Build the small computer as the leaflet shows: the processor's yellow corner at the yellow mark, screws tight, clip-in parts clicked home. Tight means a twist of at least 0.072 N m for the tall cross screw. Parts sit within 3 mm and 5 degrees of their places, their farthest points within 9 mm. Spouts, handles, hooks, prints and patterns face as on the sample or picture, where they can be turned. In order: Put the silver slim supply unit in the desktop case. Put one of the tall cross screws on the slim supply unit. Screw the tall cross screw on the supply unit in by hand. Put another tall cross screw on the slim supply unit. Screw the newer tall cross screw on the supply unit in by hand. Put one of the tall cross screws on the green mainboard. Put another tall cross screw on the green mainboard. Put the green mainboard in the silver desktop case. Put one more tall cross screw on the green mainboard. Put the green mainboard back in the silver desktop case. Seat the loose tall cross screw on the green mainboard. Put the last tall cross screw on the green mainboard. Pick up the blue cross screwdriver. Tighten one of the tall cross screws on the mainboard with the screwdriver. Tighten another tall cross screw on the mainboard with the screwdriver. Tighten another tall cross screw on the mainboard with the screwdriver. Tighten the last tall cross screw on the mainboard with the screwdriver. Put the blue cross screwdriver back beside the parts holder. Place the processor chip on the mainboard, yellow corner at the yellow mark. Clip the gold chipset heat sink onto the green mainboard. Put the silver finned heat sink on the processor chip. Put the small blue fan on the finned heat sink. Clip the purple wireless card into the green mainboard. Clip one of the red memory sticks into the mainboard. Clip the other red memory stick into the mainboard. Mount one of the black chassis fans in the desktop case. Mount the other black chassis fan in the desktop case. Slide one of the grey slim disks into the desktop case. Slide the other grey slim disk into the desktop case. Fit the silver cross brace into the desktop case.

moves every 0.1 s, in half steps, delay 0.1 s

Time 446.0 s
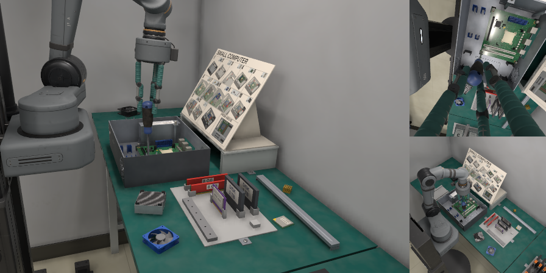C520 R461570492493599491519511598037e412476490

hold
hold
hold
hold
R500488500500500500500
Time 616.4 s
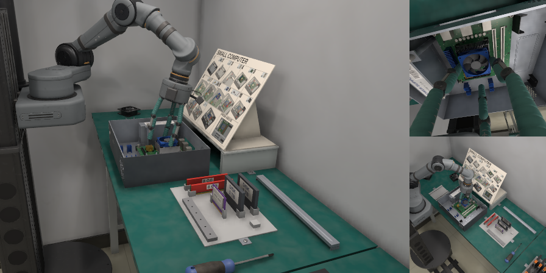C520 R469603519475596489578513439070e439504543

R499524498
R499528498
R499530498
R499534498
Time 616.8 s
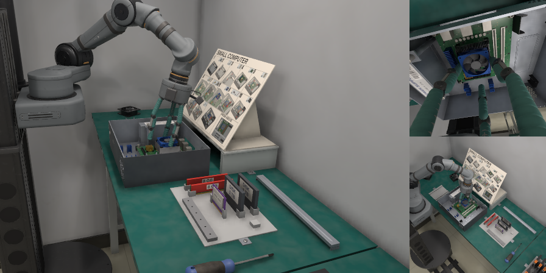C520 R469603519476597489578513439070e439504543

R504502500500500500500
R502502499499500503500
hold
hold
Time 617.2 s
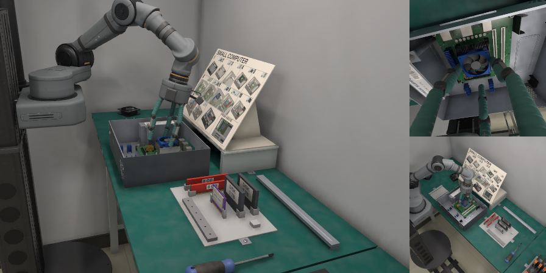C520 R469603519476596489578513439070e438504543

hold
hold
R500500500
hold
hold
hold
R500500500500500500510
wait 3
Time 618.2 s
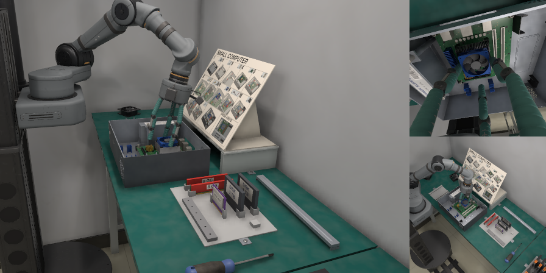C520 R469603519476596489578513439070e438504543

hold
hold
hold
hold
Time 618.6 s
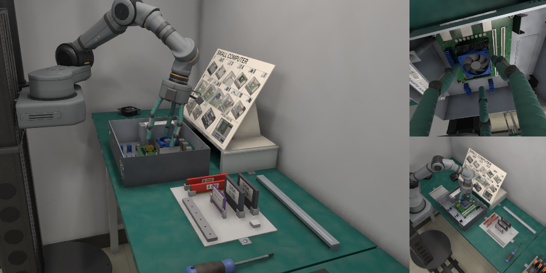C520 R469603519476596489578513439080e438504543

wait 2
R499484498499500503500
R501466497499500503460
R506456489500500500460
R513454478501500497460
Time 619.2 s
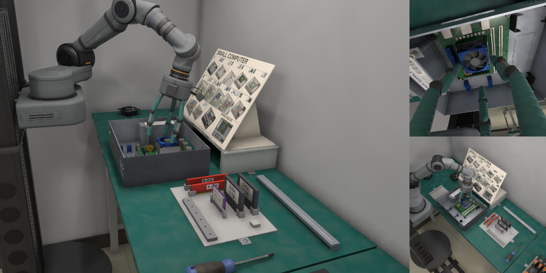C520 R469598519475596489578513439076e438502543

R526458457502500495460
R538466435504500494462
R554480409503500492500
R563490393503500492500
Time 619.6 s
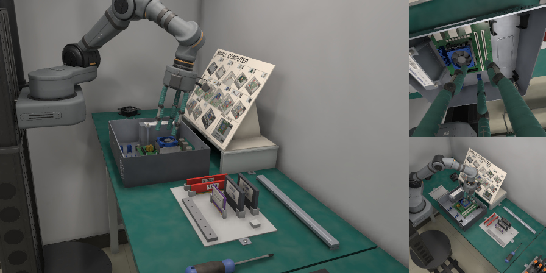C520 R476590508479597491578512439042e440499539

R568498384503500490500
R569500382504500490500
R570502379504500488500e556542404
R570502379504500488500e553544401
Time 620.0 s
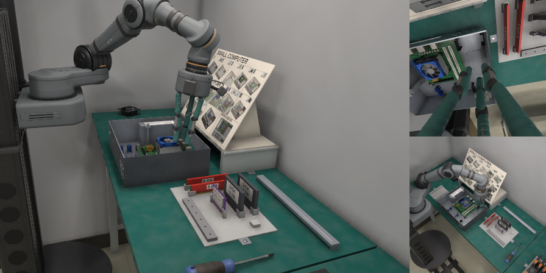C520 R490589484484599494579509439027e452504522

R569502382504500488500e550546398
R571502381502500488500e551540391
R570508384502500488500e547544386
R566514390504500488500e539552383
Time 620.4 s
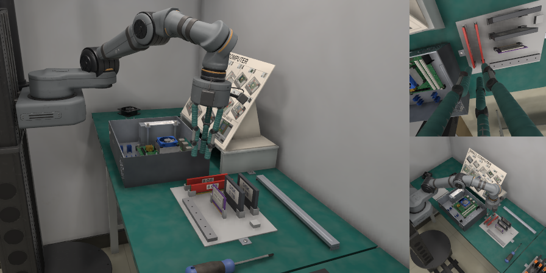C520 R505589459491599496579505439027e464514499

R554524409504500488500e525556402
R542534433502500488500e516554427
R528540463
R516540481500500494500
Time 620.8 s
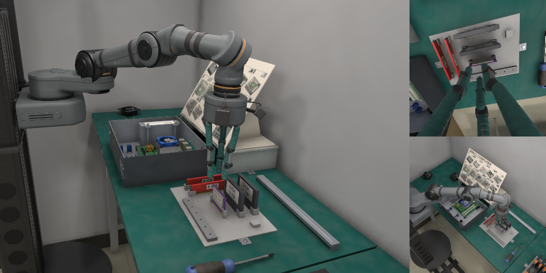C520 R515595441496600499579502439027e470525478

R509524494
R504508499
hold
hold
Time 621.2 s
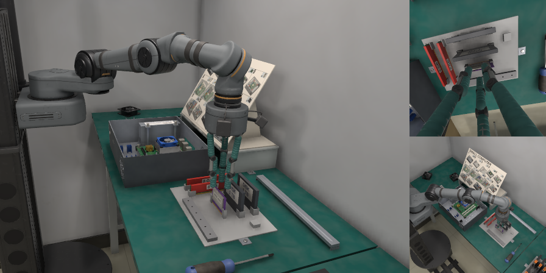C520 R516599440499600499579501439027e471529475

R500514500502500499500
R499528498503500497500
R501538497
R502536499
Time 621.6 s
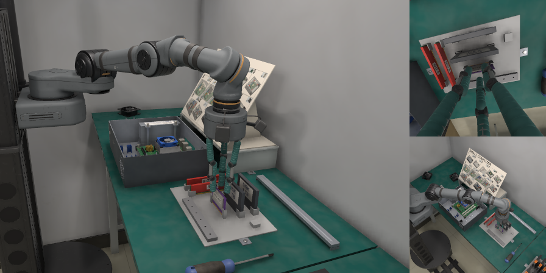C520 R516603439500600500579500439027e470531475

R500528500
R498520501
R500510500
hold
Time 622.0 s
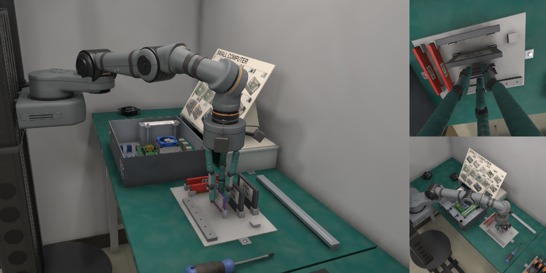C520 R516609439500600500579500439027e470534476

hold
R500500500500500500482
hold
hold
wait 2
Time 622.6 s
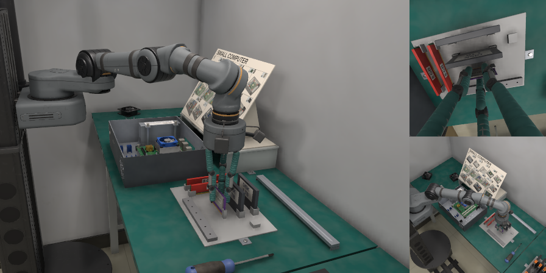C520 R517609439500600500579500439026e471535476

hold
hold
hold
hold
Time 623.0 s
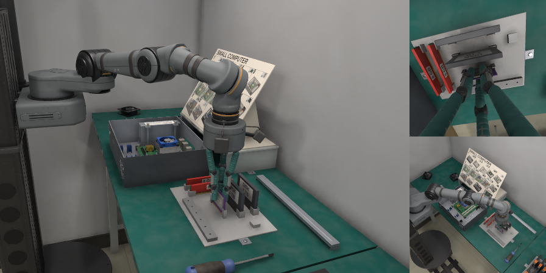C520 R517609439500600500579500439015e471535476

hold
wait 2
R500480500
R500462500
R499446503
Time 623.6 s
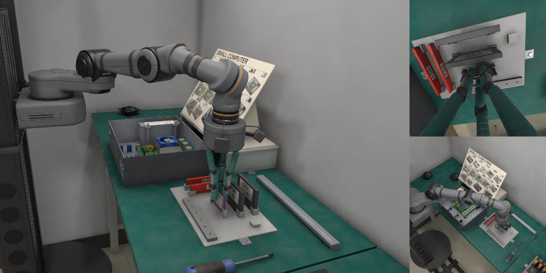C520 R517608439500600500579500439014e470534476

R494440507
R489438515
R480442525
R474450532
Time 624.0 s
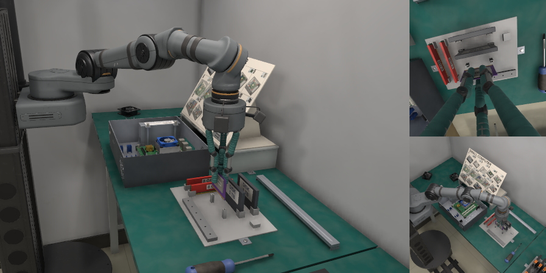C520 R515595441501600500579500439014e469525477

R468456539
R458462551
R450464563
R441470573e454456579
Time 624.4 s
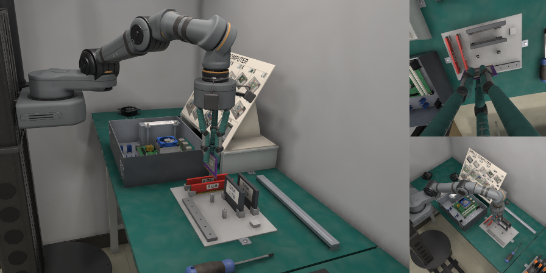C520 R509586449501600500579499439014e463515487

R433476581
R429484587
R426488590
R421494594
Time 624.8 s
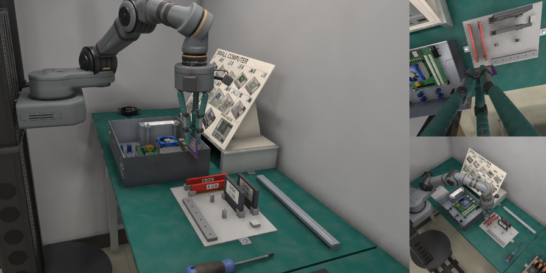C520 R495580466502600500579499439014e451505505

R419496599
R421500599
R423504593
R427510587
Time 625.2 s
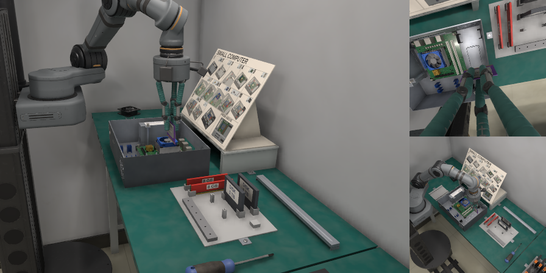C520 R478579486501600500580499439014e434495524

R432516583
R440524576
R449530566
R457538554
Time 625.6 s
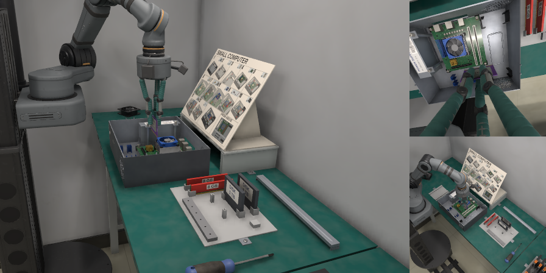C520 R464583504501600500580499439014e419488536

R464544545e483494516
R474550532e497496508
R483552522e506504500
R490550513
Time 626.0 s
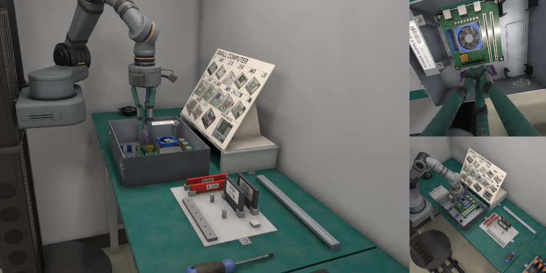C520 R456592513500600500580500440014e415486540

R494540507
R497524503
hold
hold
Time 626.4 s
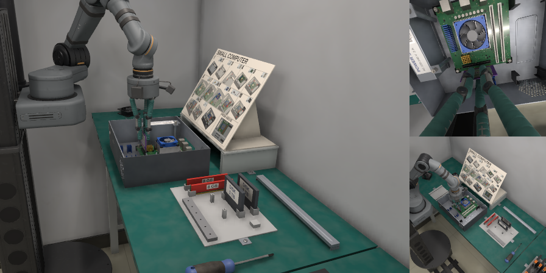C520 R454600515500600501580500440014e417489539

hold
R501500508498502501500
R503504514496502501500
R502514510
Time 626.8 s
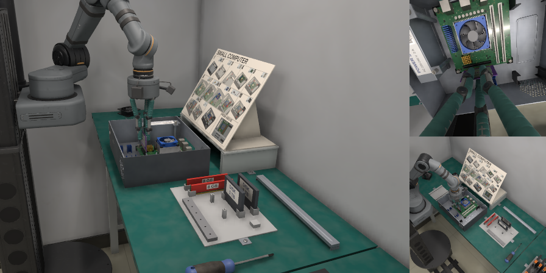C520 R454601516500600500579500439014e417489539

R501524504
R500524500
R499516498
R499508498
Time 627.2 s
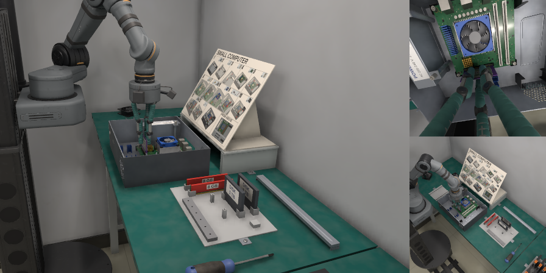C520 R455605517499600499579500439014e419490539

R500502500
hold
hold
R500502500
hold
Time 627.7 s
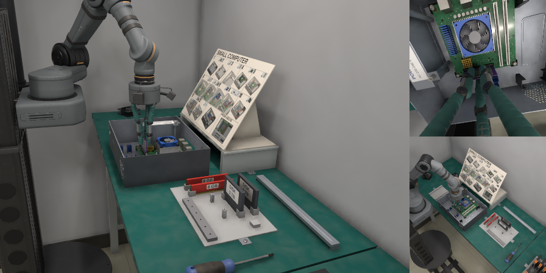C520 R455606517500600499579500439014e419491539

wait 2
R500502500
R500506500
R500510500
R500514500
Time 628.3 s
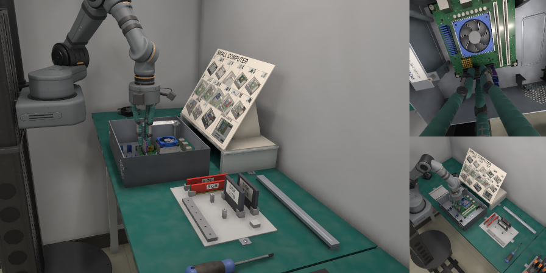C520 R455606517500600499579500439014e419491539

R500516500
R500522500
R500526500
R500532500
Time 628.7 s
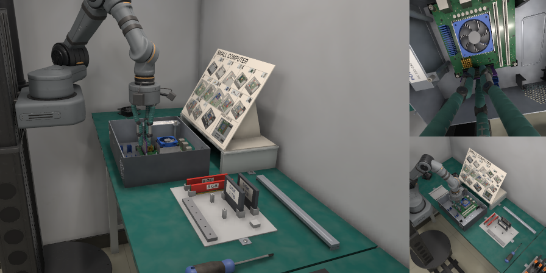C520 R455606517500600499579500439014e420491538

R500536500
R502502499
R504502499
hold
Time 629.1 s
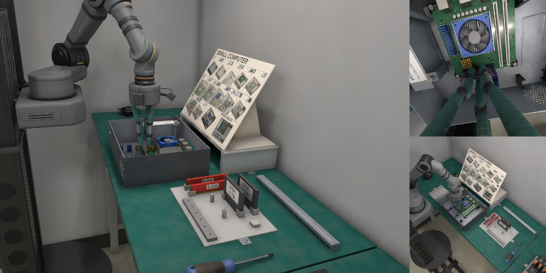C520 R455606517499600499579500439014e420491539

hold
hold
hold
R502500499500500500500
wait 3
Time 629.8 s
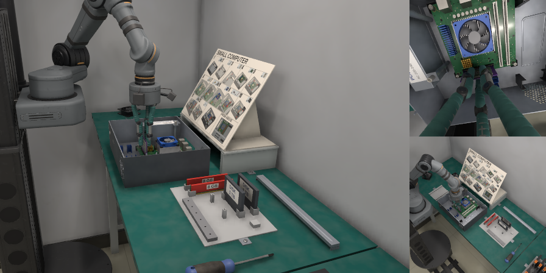C520 R455606517499600499579500439014e420491539

R502500499500500500510
R502500499500500500509
hold
hold
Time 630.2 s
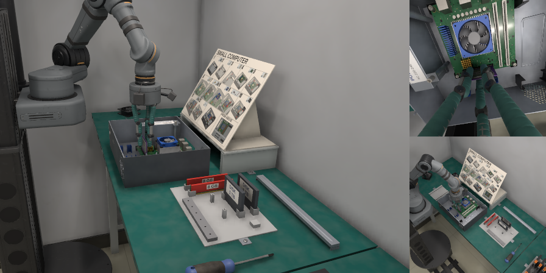C520 R455606517499600498579500439023e420491539

hold
hold
R500484500
R502468499
R504456499500496500500
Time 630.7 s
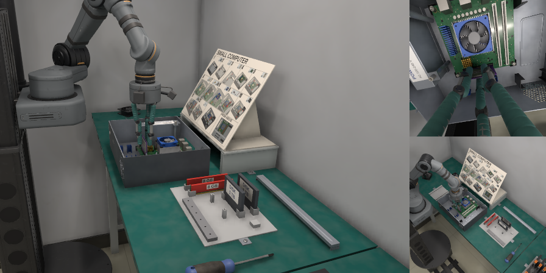C520 R455604517499600498579500439023e419491539

R507452497500488500500
R519450484500476500500
R533454469500464500500
R554466452503452501500
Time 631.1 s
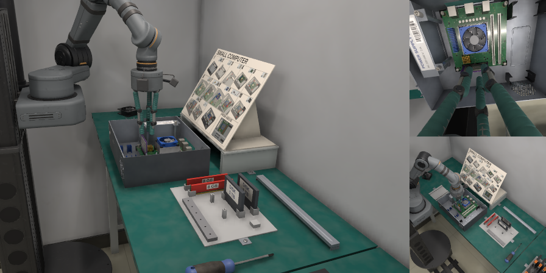C520 R458593514500600498586499449023e417487541

R568478438503444501500
R583488423500436500500
R593494415500430500500
R600498410500428500500
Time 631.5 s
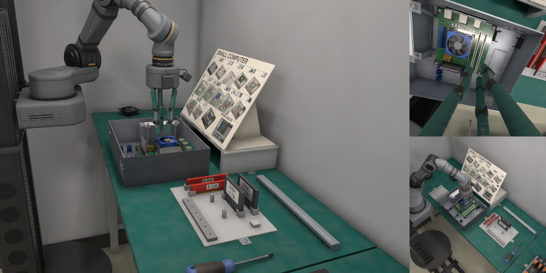C520 R474589500499600499600501490023e428490534

R601502408501428497500
R594508413501432497500e579550427
R585514423501436497500e573550430
R573524436499440496500e560546441
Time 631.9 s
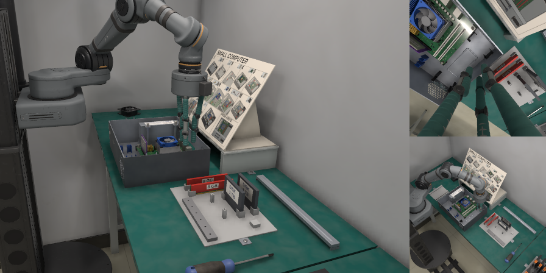C520 R494589482499600500592501540023e448500518

R562532445499446496500
R546542460500454496500
R534548471500462496500
R521548483499470496500
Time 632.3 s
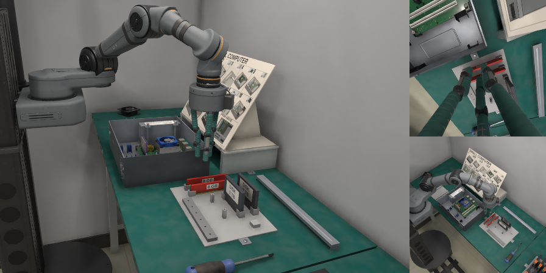C520 R506597471499600501571500571023e460509506

R512542493499478498500
R506526498
R502510499499498498500
hold
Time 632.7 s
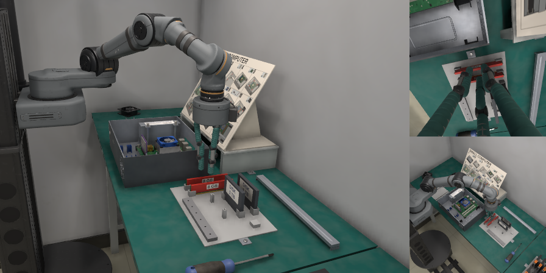C520 R508604469500600501561500579023e463515502

hold
R498518501498500501500
R498534501
R498536501
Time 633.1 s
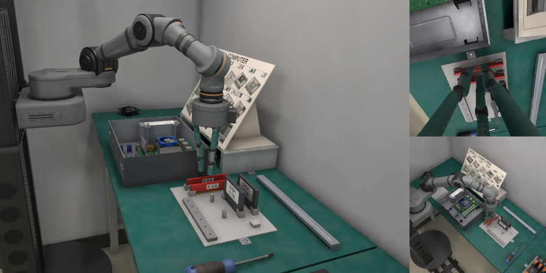C520 R508606470500600500561500579023e463515503

R500526500
R500512500
hold
hold
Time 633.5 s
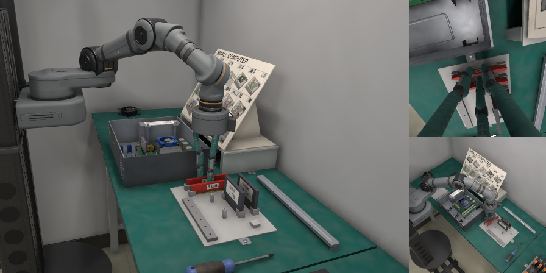C520 R508611470500600500561500579023e464518503

R500500500500500500484
hold
hold
hold
hold
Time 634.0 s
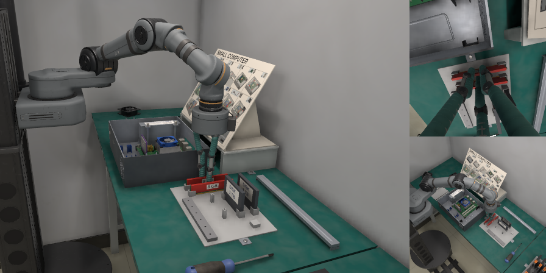C520 R508611470500600500561500579014e463518503

hold
hold
hold
R500482500
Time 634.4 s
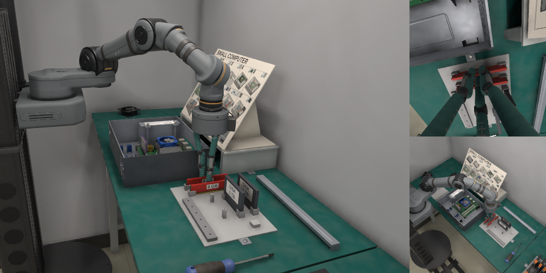C520 R508611470500600500561500579012e464518503

R498464501
R497446503
R496438506
R492434512503500501500
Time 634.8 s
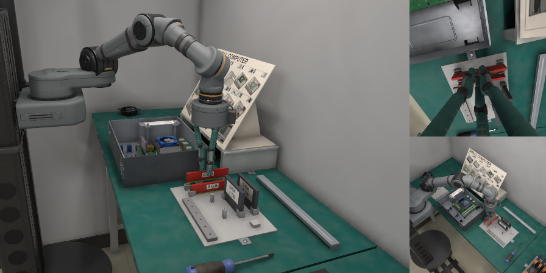C520 R508604470500600500561500579012e462514504

R485434517
R474438528503500503500
R466444538505500502500
R460454546505500502500
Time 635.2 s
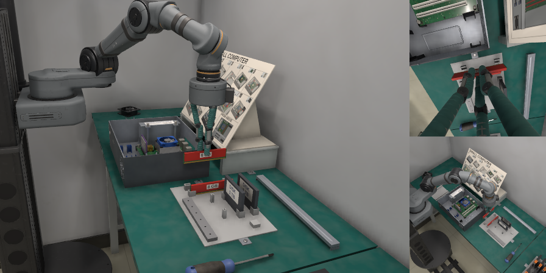C520 R504590474500600501561499579012e458505507

R454466553e464466540
R448478558503500503500e458472547
R444486564504500505500
R442494564504500505500
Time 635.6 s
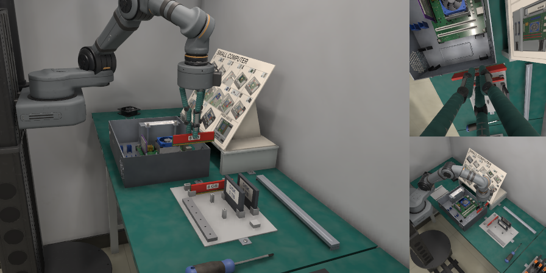C520 R495582484499600504561497579012e449497516

R442502564506500504500
R447514560
R451526554503500503500
R460538546503500503500
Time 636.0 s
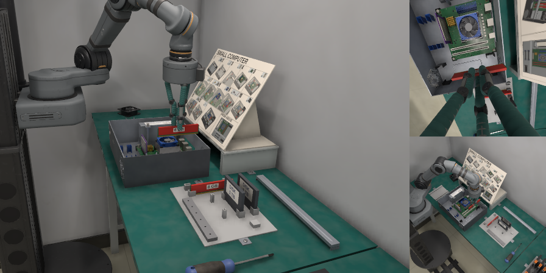C520 R483583498498600507561496579012e440491526

R467548537503500503500
R476558525503500503500
R483562517503500501500
R491556510
